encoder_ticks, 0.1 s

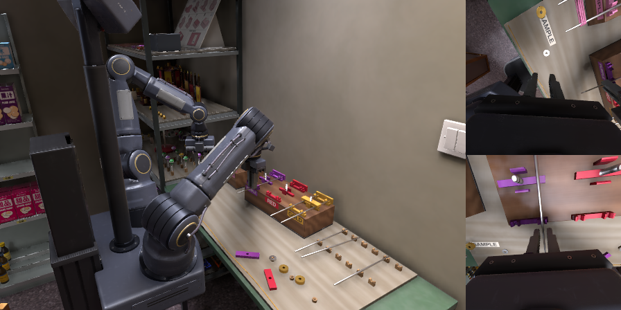R joints -22 63 25 69 -41 70 -128, 500 99 920, 0 0 -100, 9 -100 0, 14. L joints 31 7 36 122 -29 58 -98, 343 239 989, 0 0 -100, 87 -49 0, 23. Torso joints 518. Base. Camera -138 -882 1522, 45 81 -37, 87 -50 -2
1799,2766,2332,2832,1578,2846,596,14,2398,2126,2462,3433,1720,2711,937,23,518,0,0,2048

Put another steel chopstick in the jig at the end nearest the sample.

1794,2734,2338,2820,1597,2888,603,14,2398,2126,2462,3433,1720,2711,938,23,518,0,0,2048
